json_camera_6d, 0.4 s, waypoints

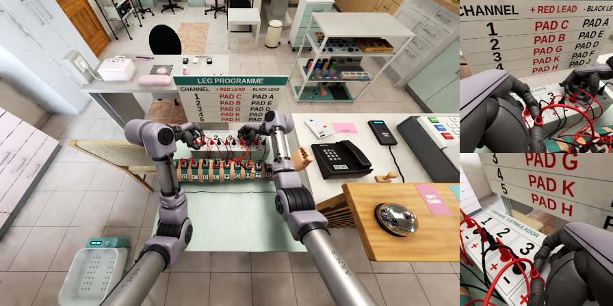R 58 -55 768, -52 71 48, -44 -70 56, 0, tips 14 36 108, 22 56 110, 5 45 63, -12 43 55, -28 40 51. L -107 -37 600, 58 53 62, -5 78 -63, 1, tips 15 -35 109, 22 -56 110, 5 -46 62, -12 -44 55, -28 -41 50. Base. Head 0 60. Camera 1571, 0 -50 -87
{"right": {"position": [0.058, -0.055, 0.768], "rotation": [-0.733, -0.086, -0.675, -0.437, -0.700, 0.564], "gripper": 0.000, "thumb": [0.014, 0.036, 0.108], "index": [0.022, 0.056, 0.110], "middle": [0.005, 0.045, 0.063], "ring": [-0.012, 0.043, 0.055], "little": [-0.028, 0.040, 0.051]}, "left": {"position": [-0.107, -0.037, 0.600], "rotation": [0.813, -0.332, -0.478, -0.051, 0.777, -0.627], "gripper": 0.001, "thumb": [0.015, -0.035, 0.109], "index": [0.022, -0.056, 0.110], "middle": [0.005, -0.046, 0.062], "ring": [-0.012, -0.044, 0.055], "little": [-0.028, -0.041, 0.050]}, "base": [0.000, 0.000, 0.000], "head": [0.002, 1.048]}

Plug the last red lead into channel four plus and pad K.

{"right": {"position": [0.058, -0.045, 0.777], "rotation": [-0.734, -0.091, -0.673, -0.438, -0.695, 0.571], "gripper": 0.000, "thumb": [0.019, 0.057, 0.096], "index": [0.021, 0.036, 0.095], "middle": [0.005, 0.045, 0.063], "ring": [-0.012, 0.043, 0.055], "little": [-0.028, 0.040, 0.051]}, "left": {"position": [-0.107, -0.037, 0.601], "rotation": [0.820, -0.327, -0.470, -0.049, 0.779, -0.626], "gripper": 0.000, "thumb": [0.018, -0.044, 0.105], "index": [0.021, -0.046, 0.104], "middle": [0.005, -0.045, 0.063], "ring": [-0.012, -0.044, 0.055], "little": [-0.027, -0.039, 0.051]}, "base": [0.000, 0.000, 0.000], "head": [0.005, 1.048]}
